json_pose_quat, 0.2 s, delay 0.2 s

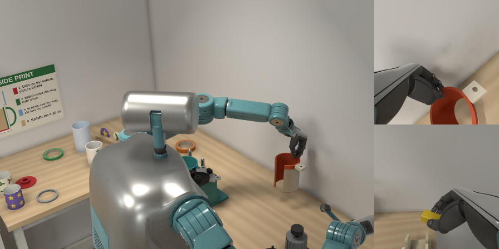R 538 -301 242, 29 59 -75, 95 -25 17, 19, tips 15 29 124, 21 63 126, 4 63 125. L 674 158 207, -6 -1 -100, -98 -18 6, 0, tips 15 -39 124, 24 -52 125, 6 -52 125. Base. Camera -317 -1038 1172, 36 80 -47, 90 -43 -5
{"right": {"position": [0.538, -0.301, 0.242], "rotation": [0.143, -0.725, -0.593, -0.319], "gripper": 0.019, "thumb": [0.015, 0.029, 0.124], "index": [0.021, 0.063, 0.126], "middle": [0.004, 0.063, 0.125]}, "left": {"position": [0.674, 0.158, 0.207], "rotation": [0.024, 0.768, -0.640, -0.021], "gripper": 0.000, "thumb": [0.015, -0.039, 0.124], "index": [0.024, -0.052, 0.125], "middle": [0.006, -0.052, 0.125]}, "base": [0.000, 0.000, 0.000]}

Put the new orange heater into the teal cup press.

{"right": {"position": [0.537, -0.301, 0.242], "gripper": 0.004, "thumb": [0.016, 0.045, 0.119], "index": [0.020, 0.053, 0.123], "middle": [0.005, 0.056, 0.123]}, "left": {"position": [0.661, 0.173, 0.298], "rotation": [0.026, 0.760, -0.649, -0.025], "thumb": [0.022, -0.080, 0.097], "index": [0.017, -0.029, 0.113], "middle": [0.004, -0.031, 0.111]}}
